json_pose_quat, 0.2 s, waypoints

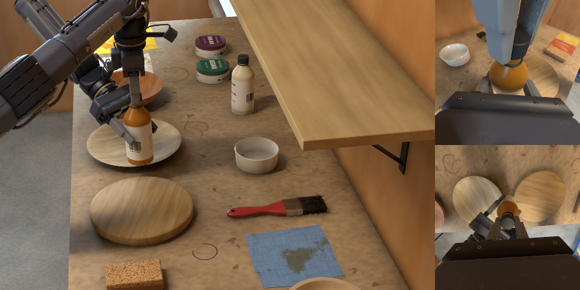R 528 12 225, 0 1 -100, 0 -100 -1, 28. L 535 4 131, 56 -66 -50, -76 -64 -1, 61. Camera 491 -1422 975, 13 84 -53, 99 -16 -1
{"right": {"position": [0.528, 0.012, 0.225], "rotation": [0.004, -1.000, -0.001, -0.001], "gripper": 0.028}, "left": {"position": [0.535, 0.004, 0.131], "rotation": [0.209, 0.783, -0.366, 0.457], "gripper": 0.061}}

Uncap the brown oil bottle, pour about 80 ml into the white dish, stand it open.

{"right": {"position": [0.527, 0.012, 0.228], "rotation": [0.004, -1.000, 0.001, -0.001], "gripper": 0.000}, "left": {"position": [0.535, 0.004, 0.130], "rotation": [0.210, 0.784, -0.366, 0.455], "gripper": 0.051}}
